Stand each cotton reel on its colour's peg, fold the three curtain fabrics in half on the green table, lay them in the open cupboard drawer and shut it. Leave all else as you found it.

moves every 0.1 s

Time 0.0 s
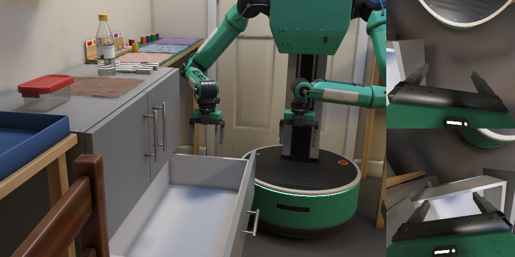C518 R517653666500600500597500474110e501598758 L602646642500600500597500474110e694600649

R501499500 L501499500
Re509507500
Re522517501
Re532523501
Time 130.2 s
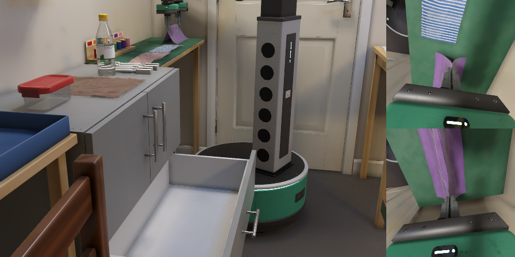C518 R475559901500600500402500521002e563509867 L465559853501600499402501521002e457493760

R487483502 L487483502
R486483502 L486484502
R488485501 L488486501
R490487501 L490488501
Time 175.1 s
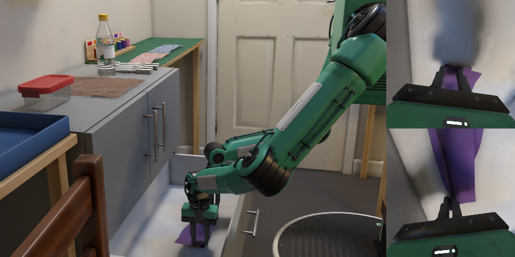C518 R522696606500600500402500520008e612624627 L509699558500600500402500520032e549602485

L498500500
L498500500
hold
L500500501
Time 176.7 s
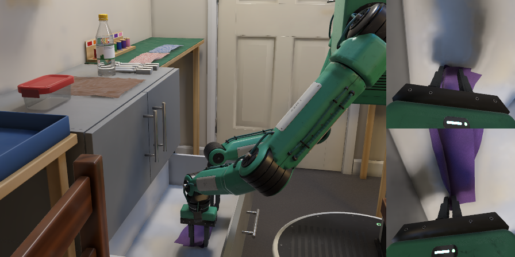C518 R522696606500600500402500520008e612624627 L508701558500600501402500520036e549603486

hold
hold
L501500500
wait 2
L500500500500500500504
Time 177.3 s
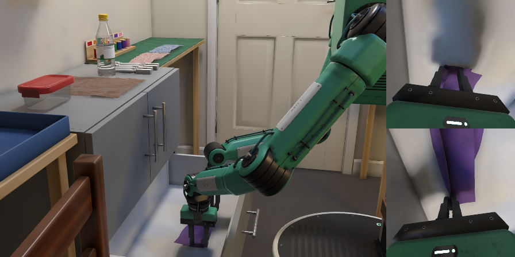C518 R522696606500600500402500520008e612624627 L508701558500600501402500520036e549603486

hold
L499500500500500500506
L498500501
L498500501500500500504
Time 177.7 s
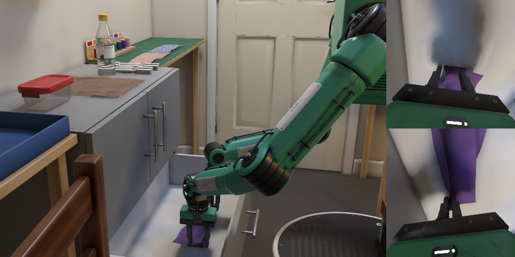C518 R522696606500600500402500520008e612624627 L508701558500600501402500520045e549603486

L498500501
L498500500500500500504
L498500500
L498500500500500500504
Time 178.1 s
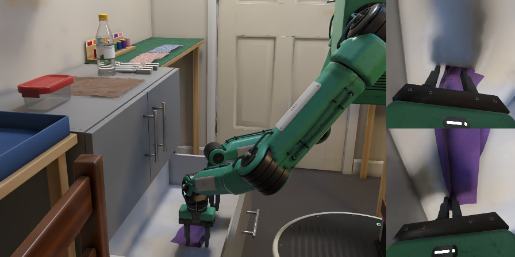C518 R522696606500600500402500520008e612624627 L507701558500600501402500520052e549602487

L498500501
L498500500499500500504
L498500500
L498500500500500500504
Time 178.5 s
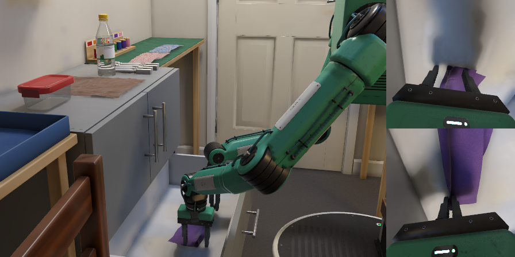C518 R522696606500600500402500520008e612624627 L506701559500600500402500520060e548602488

L498500500
L498500500
hold
hold
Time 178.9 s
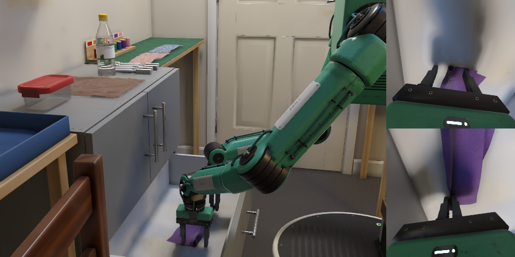C518 R522696606500600500402500520008e612624627 L505701559500600501402500520064e548602488

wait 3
R500499500500500500510
R501499500500500500507
hold
hold
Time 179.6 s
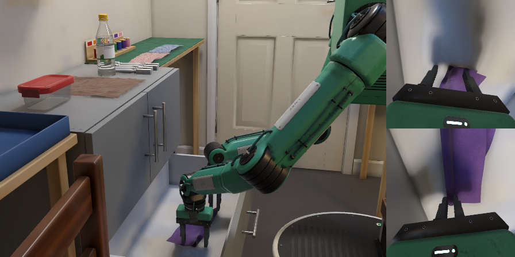C518 R523696606500600500402500520015e612624627 L505701559500600501402500520064e548602488

R501500500500500500511
R502500499
R503499499500500500517
R503499499
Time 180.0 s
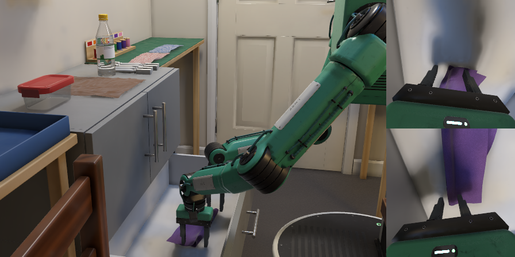C518 R523696605500600500402500520035e613624627 L505701559500600501402500520064e548602488

R504499499
hold
R502499500
hold
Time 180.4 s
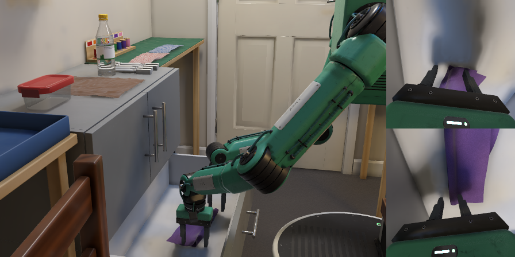C518 R524696605500600500402500520035e614624627 L505701559500600501402500520064e548602488

hold
R500497500 L500498500
R500495500 L500495500
R500492500e500500504 L500491500
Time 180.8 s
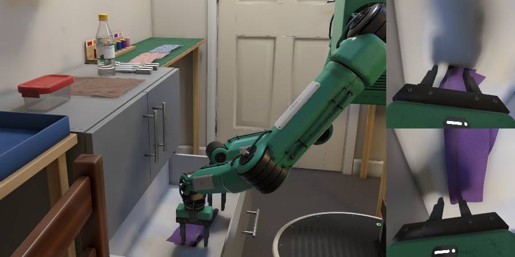C518 R524695605500600500402500520035e614624627 L505700559500600501402500520064e548602488

R500490500500501500515 L500489500499500500504
R497488501 L499487500
R494488501499500500533 L497485502500500500516
R490490502 L493486502
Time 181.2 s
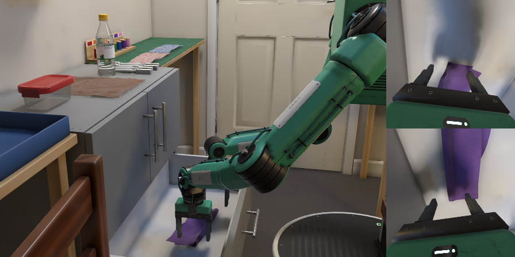C518 R522690606500600500402500520074e613624628 L504694559500600500402500520084e547601486

R489492502500500500520 L490488503500500500511
R490493502 L490490502
R491494502500500500509 L492492502500500500505
R493496502 L494494502
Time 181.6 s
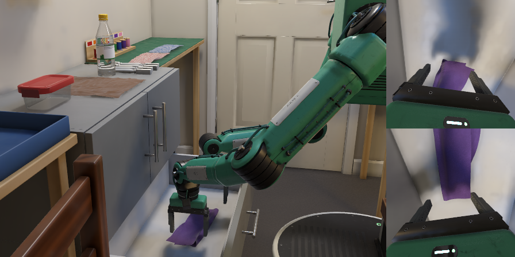C518 R518687606500600500402500520100e609623628 L499691560500600500402500520100e544599487

R496497502 L496495502
R498498501 L498497501
hold
hold
hold
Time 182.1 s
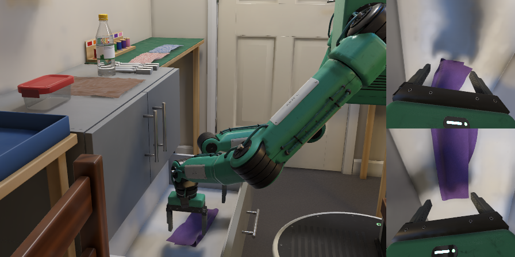C518 R517687607500600500402500520100e608622628 L499690560500600500402500520100e544598487

R502500500500500501492 L502499500500500500492
R503502499500500501475 L504500500500500500477
R504503498 L506501500
R506504497500500500476 L507501501500500500478
